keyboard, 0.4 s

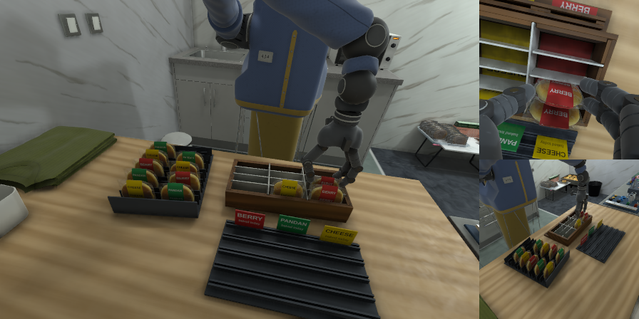R 274 402 503, 1 100 0, 100 -1 0, 65, tips 0 -45 176, 15 38 177, -15 46 178. Base. Camera 503, 3 57 82, 100 -5 0

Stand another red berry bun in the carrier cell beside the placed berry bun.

> f1 z2 thumb 0 -7 1 index 0 2 0 middle 0 10 1
